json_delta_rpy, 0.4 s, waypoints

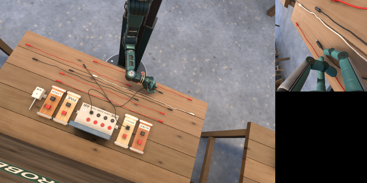R 283 300 42, -7 70 -71, 8 -71 -70, 25, tips 0 30 106, 14 8 153, -14 8 152. Base. Camera 728 119 1194, -31 5 -95, -34 93 16

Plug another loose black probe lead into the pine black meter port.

{"arm": {"position": {"x": -0.4, "y": 2.3, "z": -6.7}, "rotation": {"roll": -0.1, "pitch": 0.0, "yaw": 0.1}, "thumb": {"thumb_x": 0.0, "thumb_y": -0.6, "thumb_z": -0.1}, "index": {"index_x": -0.5, "index_y": 0.0, "index_z": -0.6}, "middle": {"middle_x": 0.2, "middle_y": 0.2, "middle_z": 0.0}}}
